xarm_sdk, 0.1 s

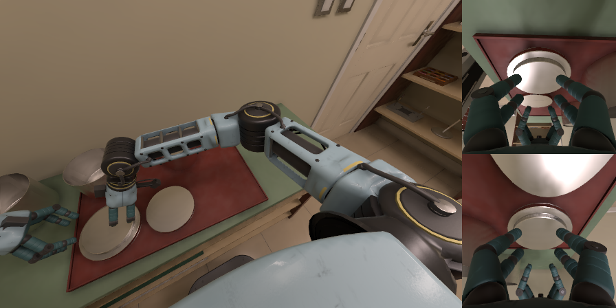R 413 181 94, 1 45 -89, -100 2 0, 51, tips 19 -34 131, 19 34 131, -19 34 131, -19 -34 131. L 412 313 99, 0 -46 -89, 100 -2 1, 51, tips 18 33 131, 19 -34 131, -19 -34 131, -19 34 131. Base. Camera 121 -31 566, 56 -28 -78, -45 -89 0
right.set_servo_cartesian([413.4, 180.8, 94.3, -179.9, 26.7, -90.9])
right.set_gripper_position(390)
right.move_thumb(18.6, -33.7, 131.3)
right.move_index(18.6, 33.8, 131.0)
right.move_middle(-18.6, 33.6, 130.9)
right.move_ring(-18.6, -33.6, 131.2)
left.set_servo_cartesian([412.3, 313.0, 99.1, 179.7, 27.5, 89.0])
left.set_gripper_position(390)
left.move_thumb(18.2, 33.4, 130.8)
left.move_index(18.6, -34.0, 131.0)
left.move_middle(-18.6, -33.7, 131.2)
left.move_ring(-18.6, 33.8, 130.8)
base.move(0.0, 0.0, 0.0)

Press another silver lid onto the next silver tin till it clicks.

right.set_servo_cartesian([412.7, 181.3, 89.2, -179.9, 26.8, -90.9])
right.set_gripper_position(393)
right.move_thumb(18.6, -33.9, 131.3)
right.move_index(18.6, 34.5, 131.0)
right.move_middle(-18.6, 34.0, 131.0)
right.move_ring(-18.6, -33.6, 131.3)
left.set_servo_cartesian([411.1, 314.7, 93.9, 179.7, 27.3, 89.0])
left.move_thumb(18.2, 33.6, 130.8)
left.move_index(18.6, -34.3, 131.0)
left.move_middle(-18.6, -34.1, 131.2)
left.move_ring(-18.6, 34.2, 130.8)
base.move(0.0, -0.3, 0.0)
